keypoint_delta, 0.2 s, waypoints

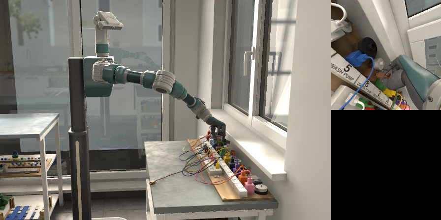R 303 543 1807, 8 88 -47, 99 -3 12, 5, tips 18 33 125, 15 60 126, 6 45 64, -10 43 57, -22 41 52. Base. Camera 1434, 0 20 98, 100 -1 0

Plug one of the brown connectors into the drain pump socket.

R499517521505478467495479466t500507498i501492498m501500500r500500499l501499499 B500499500
